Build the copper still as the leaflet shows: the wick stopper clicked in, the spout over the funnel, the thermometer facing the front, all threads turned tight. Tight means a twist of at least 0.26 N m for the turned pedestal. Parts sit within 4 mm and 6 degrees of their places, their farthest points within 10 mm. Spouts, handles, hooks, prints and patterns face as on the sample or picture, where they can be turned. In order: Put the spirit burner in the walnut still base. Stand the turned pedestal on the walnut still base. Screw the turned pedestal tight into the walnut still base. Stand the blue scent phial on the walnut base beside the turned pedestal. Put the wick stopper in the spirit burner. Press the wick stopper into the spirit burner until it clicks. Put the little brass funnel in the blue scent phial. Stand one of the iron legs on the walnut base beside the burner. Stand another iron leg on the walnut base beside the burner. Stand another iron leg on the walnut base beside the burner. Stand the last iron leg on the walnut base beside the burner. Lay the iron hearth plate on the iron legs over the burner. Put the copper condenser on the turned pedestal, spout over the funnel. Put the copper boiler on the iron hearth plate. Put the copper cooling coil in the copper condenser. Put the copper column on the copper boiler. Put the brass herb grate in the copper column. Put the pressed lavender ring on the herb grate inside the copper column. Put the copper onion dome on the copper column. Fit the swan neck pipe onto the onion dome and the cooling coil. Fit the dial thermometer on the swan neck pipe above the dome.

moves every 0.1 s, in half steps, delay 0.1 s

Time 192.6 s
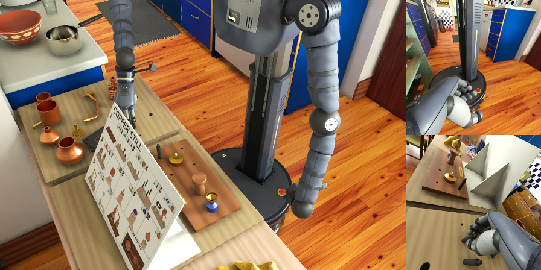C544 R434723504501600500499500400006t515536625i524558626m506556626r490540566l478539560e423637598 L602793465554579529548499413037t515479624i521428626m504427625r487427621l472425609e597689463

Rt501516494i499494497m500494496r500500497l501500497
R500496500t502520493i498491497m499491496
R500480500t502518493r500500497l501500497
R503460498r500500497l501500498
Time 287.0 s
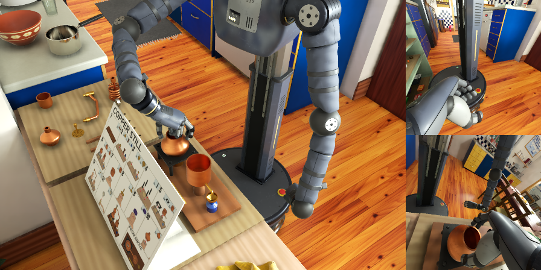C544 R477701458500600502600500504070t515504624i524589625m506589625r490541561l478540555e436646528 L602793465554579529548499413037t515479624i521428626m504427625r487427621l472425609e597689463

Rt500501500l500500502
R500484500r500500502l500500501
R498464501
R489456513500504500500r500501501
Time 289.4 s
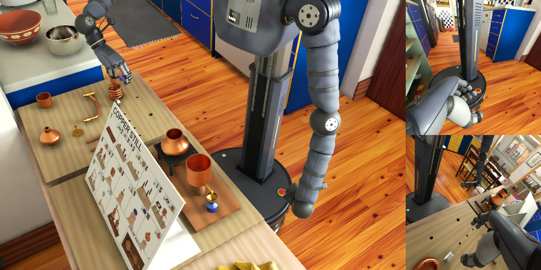C544 R418699536501600500580500440069t515504624i524589625m506589625r490540566l479539559e428626614 L602793465554579529549499413037t515479624i521428626m504427625r487427621l472425609e597689463

R461526568501516502500
R470524555501512502500
R477522544500510500500
R488514526
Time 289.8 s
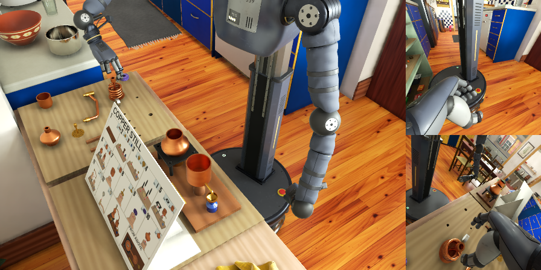C544 R410704551500600500572500430069t515504624i524589625m506589625r490540566l479539559e432621620 L602793465554579529548499413037t515479624i521428626m504427625r487427621l472425609e597689463

R497506511
hold
hold
hold
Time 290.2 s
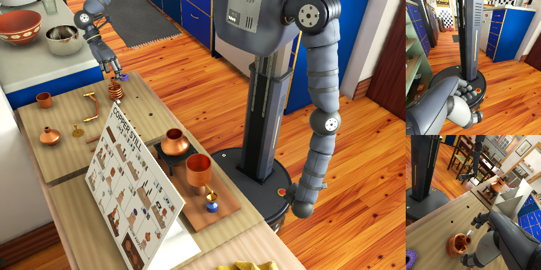C544 R408706554501600500570500429069t515504624i524589625m506589625r490540566l479539559e433621621 L602793465554579529548499413037t515479624i521428626m504427625r487427621l472425609e597689463

hold
R497504499t500507500i500494500m501494500
R496508498t500513500i500488500m501488500
R496510498t500512500i500488500m500488500
R498510497t500511500i500489500m500489500
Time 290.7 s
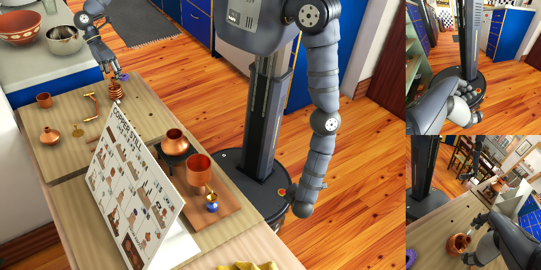C544 R408707554500600500570500429057t515511624i524583625m507583625r490540566l479539559e432621621 L602793465554579529548499413037t515479624i521428626m504427625r487427621l472425609e597689463

R499512498t500505499i500497499m500497499r500500499
R499512498t499500500i500497500m500497500r499500500
R497510499t499500500m500498500r499500500
R498510501499500503500t501511498i499493499m500493498r500500498l500500499
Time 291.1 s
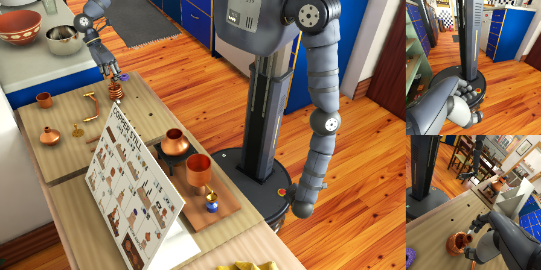C544 R407709554501600500570500429039t515520624i524574625m506574625r490540566l479539559e432623620 L602793465554579529548499413037t515479624i521428626m504427625r487427621l472425609e597689463

R500510500t500502500i500499500m500499500r501500500l500500501
R502510499500500500500t500506500i500497500m500497500l501500500
R502510499t499496501i500502501m500503501r500500501
R500510500
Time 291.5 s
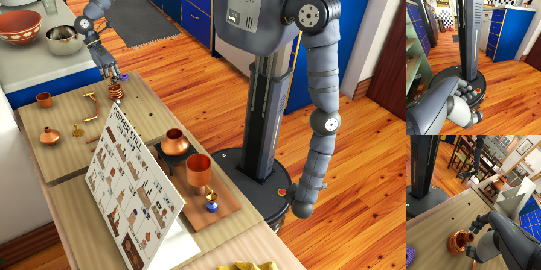C544 R407712554500600500570500429031t515524624i524571625m506570625r490540566l479539560e431624619 L602793465554579529548499413037t515479624i521428626m504427625r487427621l472425609e597689463

Ri500502500
R500502500
hold
hold
Rt500504500i500496500m500496500
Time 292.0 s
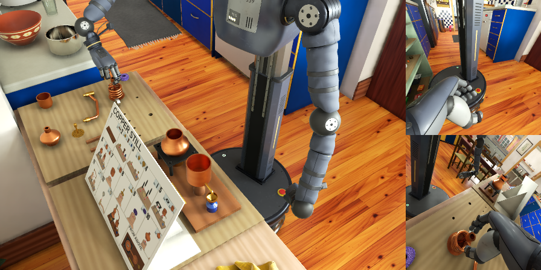C544 R407713554500600500570500429035t515522624i524572625m506572625r490540566l479539559e431624619 L602793465554579529548499413037t515479624i521428626m504427625r487427621l472425609e597689463

Rt500505500i500495500m500495500
Ri500495500
Rt500504500i500495500m500495500
Rt500504500i500495500m500495500
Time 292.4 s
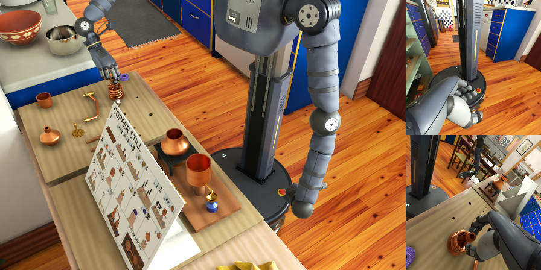C544 R407713554500600500570500429026t515526624i524567625m506568625r490540566l479539559e431624619 L602793465554579529548499413037t515479624i521428626m504427625r487427621l472425609e597689463

Ri500495500m500495500
Rt500504500i500495500m500495500
Rt500504500i500495500m500495500
Rt500499500i500499500m500495500
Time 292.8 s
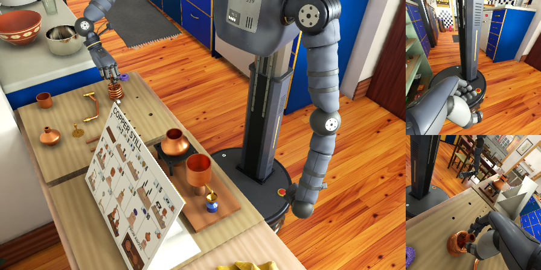C544 R407713554500600500570500429016t515530624i524562626m506561625r490540566l479539559e431624619 L602793465554579529548499413037t515479624i521428626m504427625r487427621l472425609e597689463

Ri500500499m500495500
Rt501502499i500497499m500500499
Rt501513497i499493498m500497498r500500499l500500499
Rt502520494i498490497m499495497r500500497l500500497
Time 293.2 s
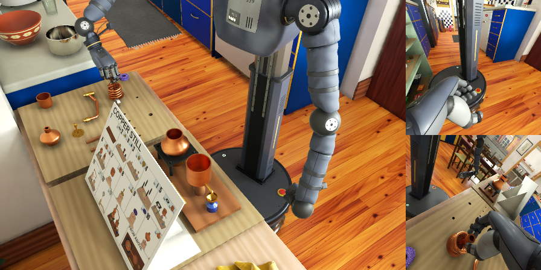C544 R407713554500600500570500429015t515529624i524560625m507558625r490540566l479539559e431624619 L602793465554579529548499413037t515479624i521428626m504427625r487427621l472425609e597689463

Rm499494497
R500496500i498490497m499493497r500500497l501500497
R501478497r500500497
R500456493t503517494i498489496l500500498
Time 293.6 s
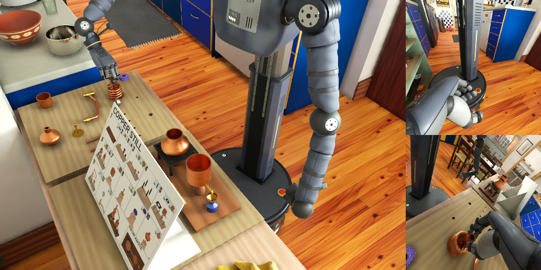C544 R407712554500600500570500429012t514532624i524560626m506558625r490540562l479539556e431624619 L602793465555579529548499413037t515479624i521428626m504427625r487427621l472425609e597689463

R502432480500502500500t503519494i498488496m500493497r500500497l500500498
R504418465t503520493m500492496l500500498
R510412447500502500500t503522492i498486495m500491496r500501497l500501498
R516416434500504500500t504523492l500501498
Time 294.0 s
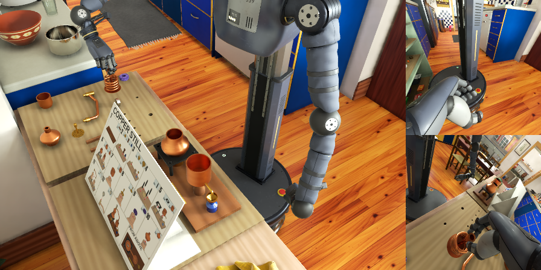C544 R407697548500600500569500428012t514532624i524560626m506558625r490540559l479540553e432621620 L602793465555579529548499413037t515479624i521428626m504427625r487427621l472425609e597689463

R523422426500504500500
R530430421500504500500r499501499l500501499e480504475
R535438418500504500500e478508464
R537442415500504500500
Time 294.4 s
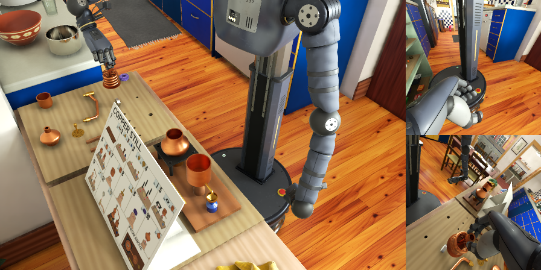C544 R413681532499600500567501426011t514532624i525560626m506558625r490541557l478541552e430621617 L602793465555579529548499413037t515479624i521428626m504427625r487427621l472425609e597689463

R541448413499504498500r500502499l500501499
R544452410499504498500
R547458411500504500500
R551462411500504500500
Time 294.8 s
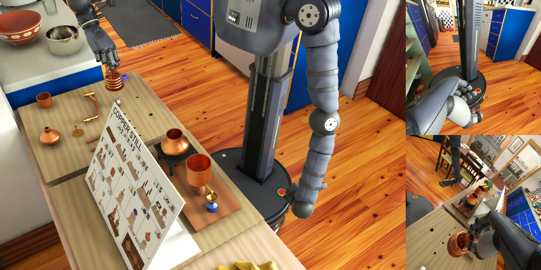C544 R422670512500600500565500424011t514532624i525560626m506558625r490543556l478542551e424625606 L602793465555579529548499413037t515479624i521428626m504427625r487427621l472425609e597689463

R553466410500506500500e475506424
R556470410498506501500
R557474412498504501500
R559478411500504500500
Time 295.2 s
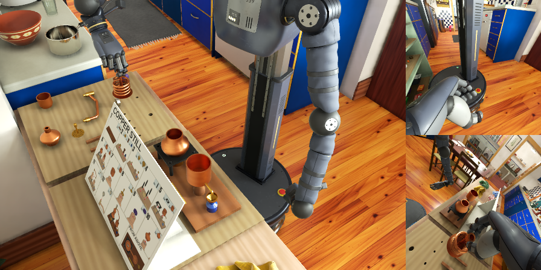C544 R434664493499600500562501422011t514532624i525560626m506558625r490543556l478542551e419627590 L602793465554579529548499413037t515479624i521428626m504427625r487427621l472425609e597689463

R560482410500504500500i497485495
R563486411498504501500
R565490414497506499500e503498412
R566494416e507492412
